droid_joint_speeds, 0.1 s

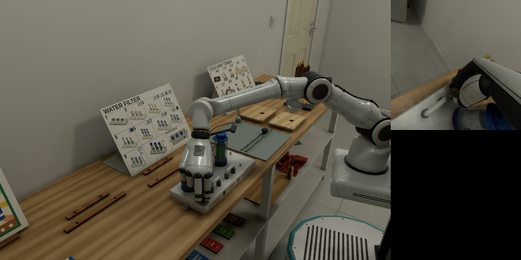R joints -33 53 51 15 81 -108, 605 511 837, 1 0 -100, -27 96 0, 9, tips 21 50 176, 33 78 177, 9 82 177, -14 61 79, -31 60 72. Torso joints 386. Base. Camera 288 1327 1517, 35 -83 -44, -92 -39 0

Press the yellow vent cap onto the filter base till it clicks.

[0.00, 0.00, 0.00, 0.00, 0.00, 0.00, 1.00, 0.010, 0.033, -0.009, -0.002, -0.018, 0.000, -0.005, -0.018, -0.004, 0.000, 0.000, 0.000, 0.000, 0.000, 0.000, 0.000, 0.000, 0.000, 0.00]
